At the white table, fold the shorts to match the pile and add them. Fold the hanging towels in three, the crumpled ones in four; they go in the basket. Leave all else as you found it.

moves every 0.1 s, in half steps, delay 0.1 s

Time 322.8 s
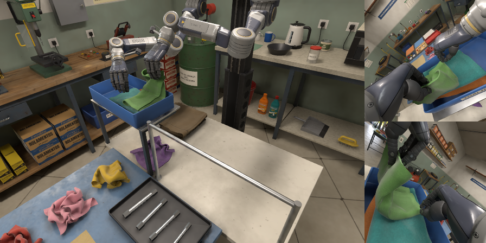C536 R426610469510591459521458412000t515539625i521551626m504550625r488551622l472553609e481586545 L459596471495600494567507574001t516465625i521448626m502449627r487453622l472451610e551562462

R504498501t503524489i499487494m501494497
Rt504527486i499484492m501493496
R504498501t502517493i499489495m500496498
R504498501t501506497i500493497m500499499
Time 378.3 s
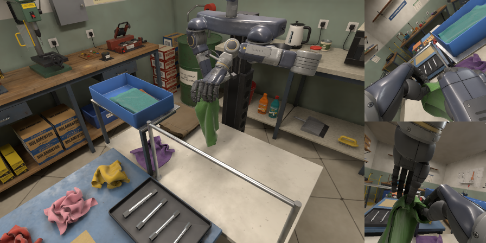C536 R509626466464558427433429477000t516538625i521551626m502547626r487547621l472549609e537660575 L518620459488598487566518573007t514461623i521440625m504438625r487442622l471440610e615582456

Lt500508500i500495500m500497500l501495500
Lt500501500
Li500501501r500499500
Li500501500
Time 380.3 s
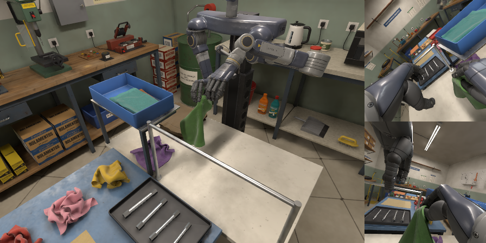C536 R509627466467560427435429471000t516538625i521551626m503547626r487547621l472549609e536661575 L527612450486598489575518564062t515492624i521415625m504415625r488414621l472412609e629587462

R506504502519476508500e500498500 L545504468500514500500
R507504500521476508500 L547504470500514500500
R510502500523476506500 L548504468498514499500
R510504500523480506500 L547506470498516499500
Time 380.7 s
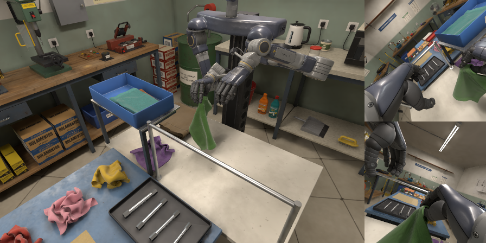C536 R511628465476569431446432451000t516538625i521551626m503547626r487547621l472549609e536661575 L537613442485598491581518555062t515492624i521415625m504415625r488414621l472412609e639596469

R511504498523484506500 L546506471500516500500
R512504497522490504500 L543508472500516500500e516528522
R514504495520496502500 L543514472498516499500e513524519
R515504493520498502500 L542522473498514499500e510530517
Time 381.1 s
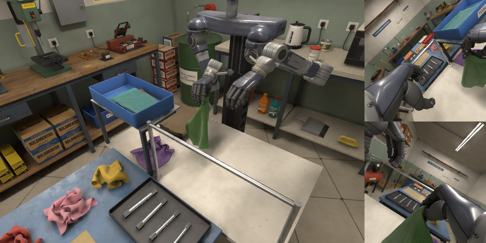C536 R514630465481579442455440434000t516538625i521551626m503547626r487547621l472549609e537658570 L547615435484598492587518545062t515492624i521415625m504415625r488414621l472412609e643603475

R516504492520498500500 L542528473500514500500e505534516
R519504491521498498500 L542536473500516500500e503536517
R520504490521498498500 L540542475500516500500e503536517
R520506490521500498500 L536542477500514500500
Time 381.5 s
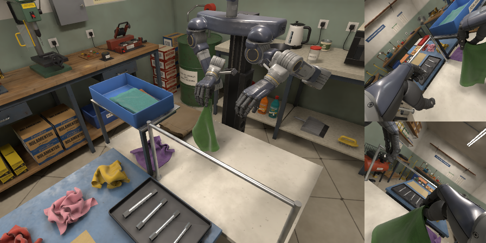C536 R517631463482587454456451424000t516538625i522551626m503547625r487547621l472549609e541653563 L556621428483598494592518535062t515492624i521415625m504415625r488414621l472412609e645610479

R520504490520500497500 L532540479498512499500
R516502492517500497500 L526534484498510499500
R511502495511500498500 L520524490498508499500
R507500500 L510512497
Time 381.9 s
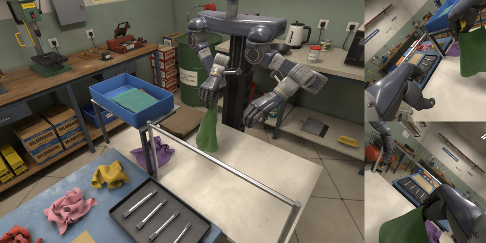C536 R521633460484593468456464418000t516539625i522551626m503547625r487547621l472549609e544647557 L563630423483598495595518526062t515492624i521415625m504415625r488414621l472412609e645617481

L503502502500502500500
hold
hold
hold
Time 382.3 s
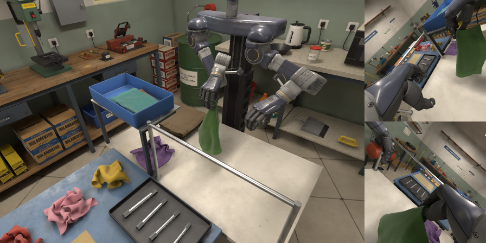C536 R522633460484594470456466417000t516539625i522551626m503547625r487547621l472549609e545646556 L565632422482598496596518523062t515492624i521415625m504415625r488414621l472412609e644618481

hold
R499500502
R499502502
hold
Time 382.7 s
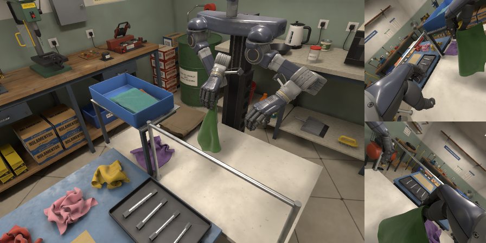C536 R522633460484594470456466417000t516539625i522551626m503547625r487547621l472549609e545646556 L565632422482598496596518523062t515492624i521415625m504415625r488414621l472412609e644618481

hold
hold
hold
hold
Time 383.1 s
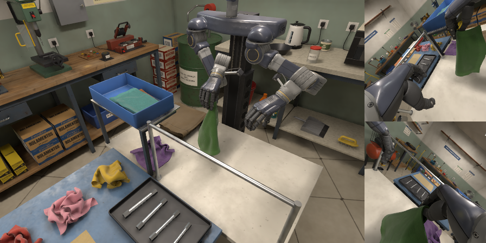C536 R522633460484594470456466417000t516539625i522551626m503547625r487547621l472549609e545646556 L564632422483598496596518523062t515492624i521415625m504415625r488414621l472412609e644618481

hold
hold
R500498503
hold
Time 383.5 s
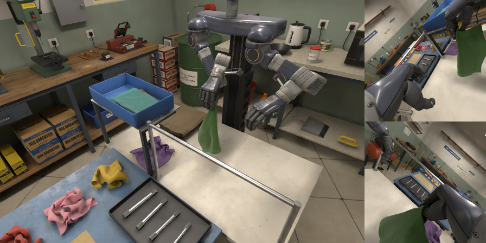C536 R522633460484594470456466417000t516539625i522551626m503547625r487547621l472549609e545646556 L564632422483598496596518523062t515492624i521415625m504415625r488414621l472412609e644618481

hold
hold
hold
hold
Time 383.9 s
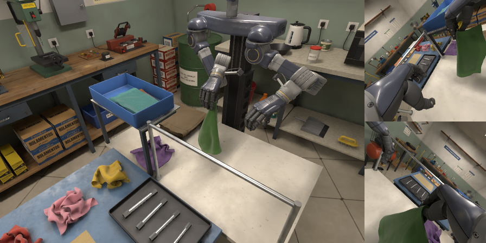C536 R522633460484594470456466417000t516539625i522551626m503547625r487547621l472549609e545646556 L564632422483598496596518524062t515492624i521415625m504415625r488414621l472412609e644618481

hold
hold
hold
hold
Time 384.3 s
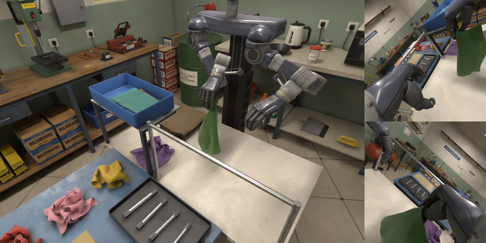C536 R522633460484594470456466417000t516539625i522551626m503547625r487547621l472549609e545646556 L564632422483598496596518523062t515492624i521415625m504415625r488414621l472412609e644618481

hold
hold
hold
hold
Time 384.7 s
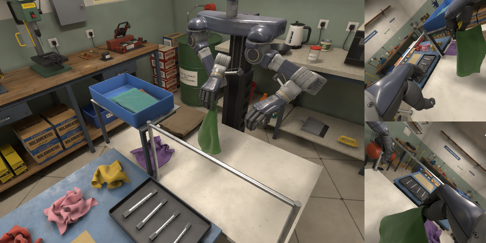C536 R522633460484594470456466417000t516539625i522551626m503547625r487547621l472549609e545646556 L564632422483598496596518524062t515492624i521415625m504415625r488414621l472412609e644618481

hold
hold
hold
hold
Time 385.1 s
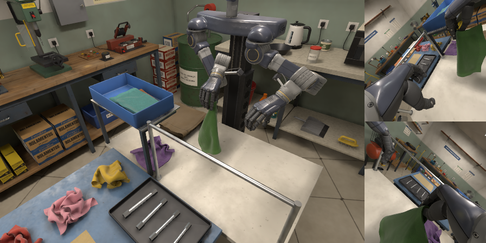C536 R522633460484594470456466417000t516539625i522551626m503547625r487547621l472549609e545646556 L564632422483598496596518524062t515492624i521415625m504415625r488414621l472412609e644618481

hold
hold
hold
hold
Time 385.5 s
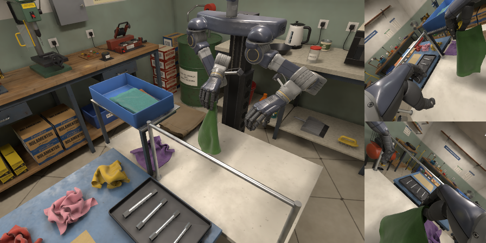C536 R522633460484594470456466417000t516539625i522551626m503547625r487547621l472549609e545646556 L564632422483598496596518523062t515492624i521415625m504415625r488414621l472412609e644618481

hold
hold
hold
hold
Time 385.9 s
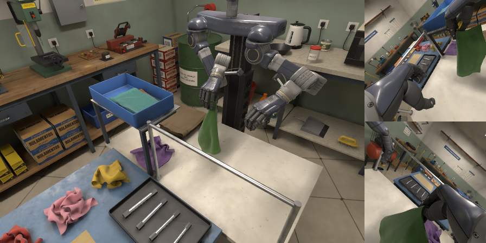C536 R522633460484594470456466417000t516539625i522551626m503547625r487547621l472549609e545646556 L564632422483598496596518524062t515492624i521415625m504415625r488414621l472412609e644618481

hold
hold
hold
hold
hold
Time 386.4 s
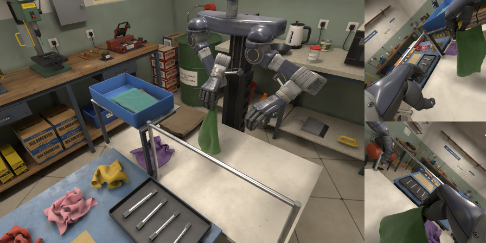C536 R522633460484594470456466417000t516539625i522551626m503547625r487547621l472549609e545646556 L564632422483598496596518524062t515492624i521415625m504415625r488414621l472412609e644618481

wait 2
B500501500
B499508500
B499520500
B498532500
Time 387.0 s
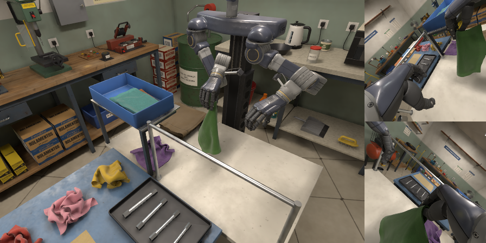C536 R523633459484594469455466417000t516539625i522551626m503547625r487547621l472549609e546646555 L565632422483598495596518523062t515492624i521415625m504415625r488414621l472412609e645618480

R509500494502500501500 B497541500
R508500496 B497546500
B497546500
B497541500
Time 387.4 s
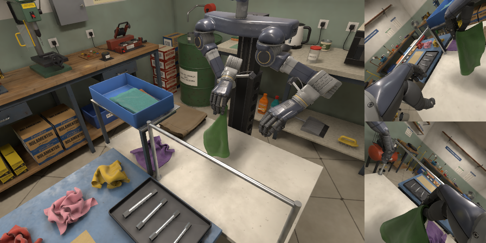C536 R536633448484594470456466417000t516539625i522551626m503547625r487547621l472549609e558646544 L578632410482598496595518524062t515492624i521415625m504415625r488414621l472412609e658618469

B497532500
B499520500
hold
hold
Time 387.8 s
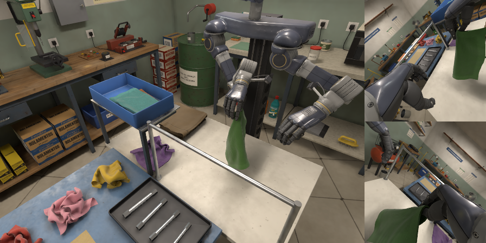C536 R547633438484594470456466417000t516539625i522551626m503547625r487547621l472549609e569646534 L590632400482598496595518524062t515492624i521415625m504415625r488414621l472412609e669618460

hold
hold
hold
hold
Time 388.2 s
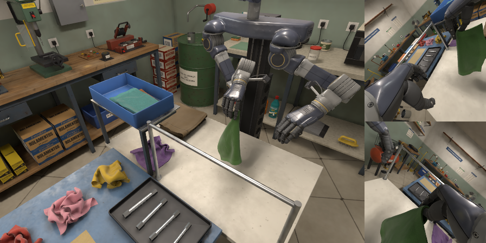C536 R545633439484594470455466417000t516539625i522551626m503547625r487547621l472549609e569646534 L588632401483598495596518523062t515492624i521415625m504415625r488414621l472412609e668618460

hold
hold
hold
hold
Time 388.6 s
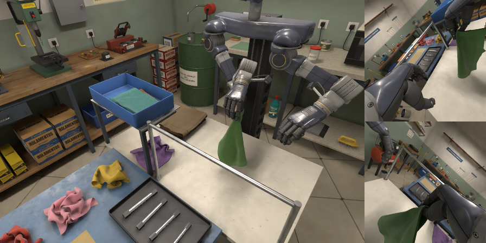C536 R547633438484594470456466417000t516539625i522551626m503547625r487547621l472549609e569646534 L589632400482598496595518524062t515492624i521415625m504415625r488414621l472412609e669618460

hold
hold
hold
hold
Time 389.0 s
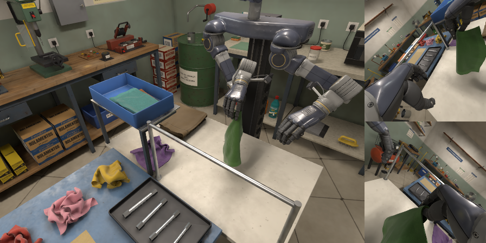C536 R546633438484594470455466417000t516539625i522551626m503547625r487547621l472549609e569646534 L589632401483598496596518523062t515492624i521415625m504415625r488414621l472412609e669618460

hold
hold
hold
hold
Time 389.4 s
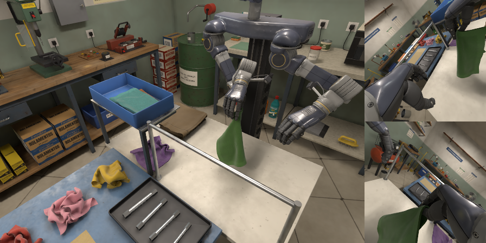C536 R546633438484594470455466417000t516539625i522551626m503547625r487547621l472549609e569646534 L589632401483598496596518524062t515492624i521415625m504415625r488414621l472412609e669618460

R495498516500504500500 L500502503
R487498532503508500500 L499506504
R483500547504512498500 L500510507500502500500
R481500558505516496500 L500512507
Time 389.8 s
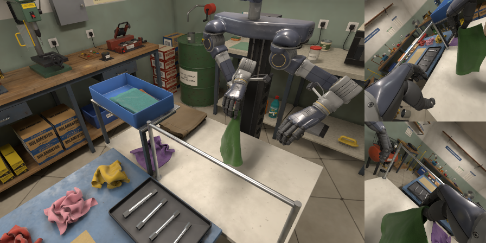C536 R545633441483594471453467418000t516539625i522551626m503547625r487547621l472549609e569647535 L589633401482598496596518524062t515492624i521415625m504415625r488414621l472412609e668618460

R480500565505518496500 L501514506
R481502568505520496500 L499514504500502500500
R487502569506522495500 L498516506
R491504567506524495500 L498516506500502500500
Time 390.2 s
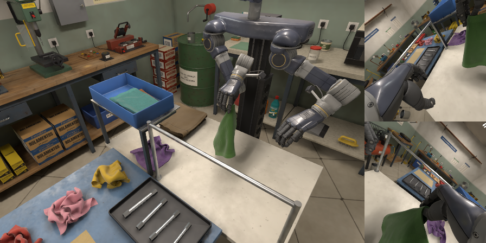C536 R541634454482596476442471424000t516539625i522551626m503547625r487547621l472549609e569650539 L589636401482598496596518522062t515492624i521415625m504415625r488414621l472412609e668621461

R499504566506526495500 L501516506
R504506567506528495500 L501516506498502499500
R510510571506532495500e517504525 L500516507
R515514575505534494500e517506527 L498514506500502500500
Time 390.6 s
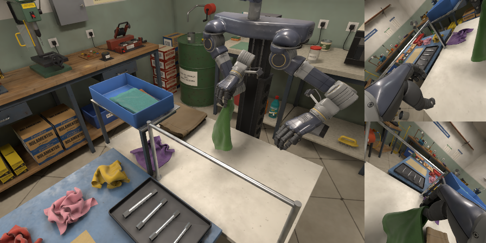C536 R540635469483597484427476436000t516539625i522551626m503547625r487547621l472549609e570652544 L589640402483598496596518521062t515492624i521415625m504415625r488414621l472412609e668623462

R517518565505532494500 L500514507
R514524545506526495500 L500516507500502500500
R503534512506516495500 L499518504500504500500
R495544484506510492500 L499518504e499506504
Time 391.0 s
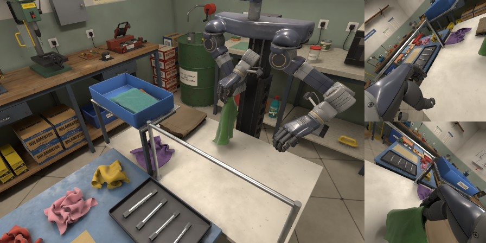C536 R544639482484598491413482454000t516539625i522551626m503547625r487547621l472549609e573654549 L588644403483598497596518519062t515492624i521415625m504415625r488414621l472412609e667626463

R488552462504506491500 L498516506e501504506
R486554451503502492500 L500514507500502500500e501506506
R488550449503500492500 L500516507
R486542448503500492500 L501516506498502499500
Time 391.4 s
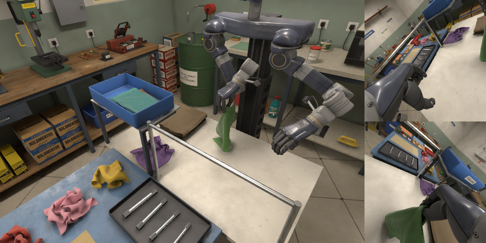C536 R542651475490599495410488458000t516539625i522551626m503547625r487547621l472549609e571654548 L588648403483598497597518518062t515492624i521415625m504415625r488414621l472412609e667627464

R485536445502500494500 L501514506
R487534443501500496500 L498514506500502500500
R485534445500500497500 L498516506
R486536448500500497500 L498516506500502500500
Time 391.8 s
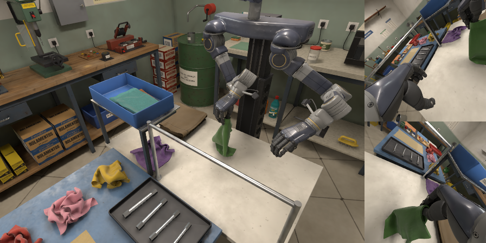C536 R539660463494600498410494458000t516539625i522551626m503547625r487547621l472549609e570651542 L588652404483598497597517516062t515492624i521415625m504415625r488414621l472412609e667629465

R488540449500498497500 L501516506500502500500
R488540449500496497500 L501516506500502500500
R486542451501496498500 L500516507500502500500
R487546453500494500500 L498516506500502500500
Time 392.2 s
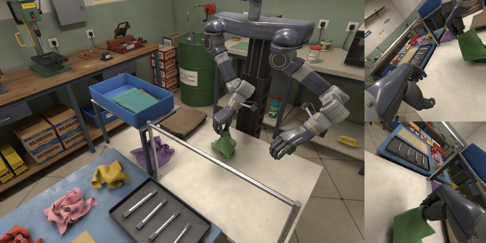C536 R536669450496600498410496456000t516539625i522551626m503547625r487547621l472549609e567648536 L588656405483598498597517515062t515492624i521415625m504415625r488414621l472412609e666631467

R489548457498492499500 L499516504
R491550459498492499500 L500516507498502499500
R491554461497486500500e487492483 L500516507e499502504
R490558466497480500500 L501516506500502500500e500502503
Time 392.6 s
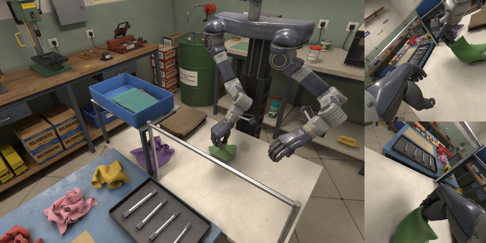C536 R533680440497600499412497452000t516539625i522551626m503547625r487547621l472549609e564646531 L588660405483599498598517513062t515492624i521415625m504415625r488414621l472412609e665633468

R491558471500478500500 L501514506500504500500
R493554475500476500500 L500516507
R496546482497474500500 L498514506500502500500
R495542489496474502500 L499512504
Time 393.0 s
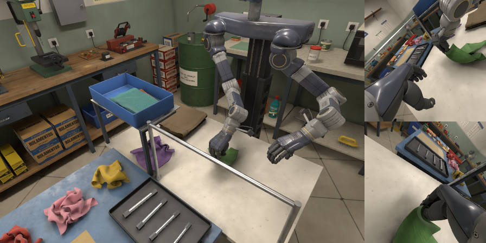C536 R532692432497600498421497438000t516539625i522551626m503547625r487547621l472549609e560646529 L588664406483599498598517511062t515492624i521415625m504415625r488414621l472412609e665634469

R499532494496478502500 L501510506
R500520497499484502500t505542476 L501508506
R500510500499492502500
L499498502500502500500
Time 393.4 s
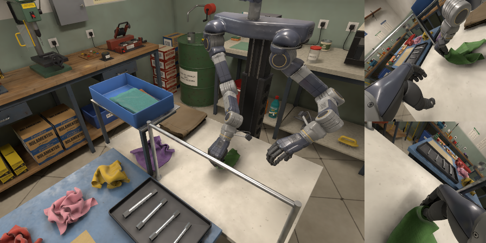C536 R531700430497600497432495427000t516539625i522551626m503548625r487547621l472549609e557648531 L588667407483599498598517511062t515492624i521415625m504415625r488414621l472412609e665636470

L499498502
hold
hold
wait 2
R500496503
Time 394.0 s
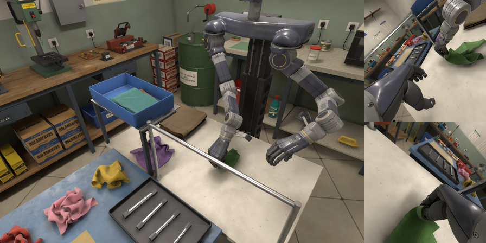C536 R531700430496600496433494426000t516539625i522551626m503548625r487547621l472549609e557649531 L588667407483599498598517510062t515492624i521415625m504415625r488414621l472412609e664636469

hold
R500498503
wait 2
Rt504538480i497479490m502491495r500502500l500502500
Rt502518491i499494496m501503498r500509501l498508501
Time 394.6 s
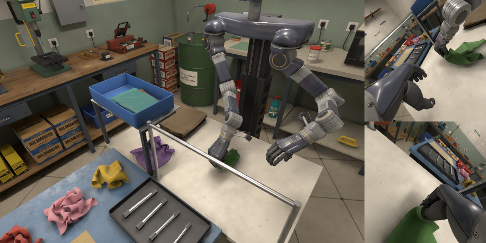C536 R531700430496600496433494426000t516539625i522551626m503548625r487547621l472549609e557649531 L588667407483599498598517510062t515492624i521415625m504415625r488414621l472412609e664636469

Rt499494499i499512501m500516500r500520502l499518501
Rt498484500i499516500m498520500r500519500l500519500
Rt499482500i499518499m499519500l501512499
Rt500488500i500510499m500508500r500505499l501506499
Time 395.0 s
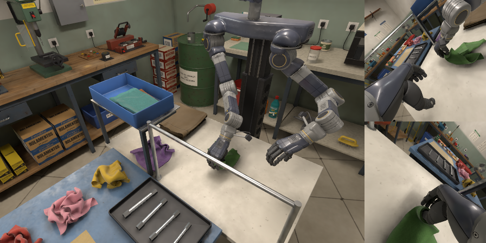C536 R531700430496600496433494426019t515531624i521564626m504565625r487566622l471568610e557649531 L588667407483599498598517510062t515492624i521415625m504415625r488414621l472412609e664636469

Rt500497500i500503499
hold
Ri500499500m500499500
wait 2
R498484499t500491500i500508500m500509500r500509500l500509500
